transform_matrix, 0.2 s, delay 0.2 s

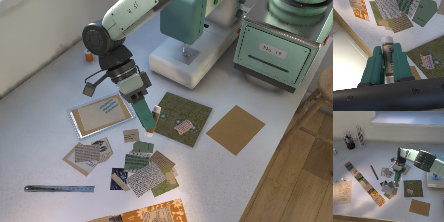R 158 481 116, -62 17 -77, 64 -46 -61, 18. Camera -119 833 711, 34 -53 -78, -83 -55 2
matrix: 0.453 0.644 -0.616 0.158 0.874 -0.455 0.167 0.481 -0.173 -0.615 -0.769 0.116; gripper: 0.018

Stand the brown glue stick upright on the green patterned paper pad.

matrix: 0.607 0.482 -0.631 0.167 0.699 -0.702 0.136 0.451 -0.377 -0.524 -0.763 0.112; gripper: 0.011
